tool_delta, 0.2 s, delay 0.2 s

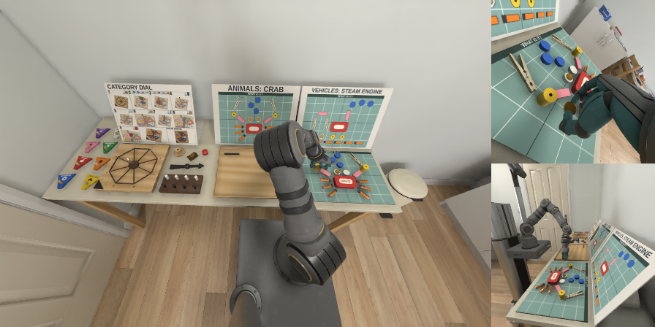R 334 637 401, 0 100 -1, 99 0 -13, 9, tips 14 23 91, 15 53 92, 6 37 57. Base. Camera 700, 0 83 56, 100 0 0

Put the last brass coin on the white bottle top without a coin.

R516609503500501533497t500502499i500497499m500500500
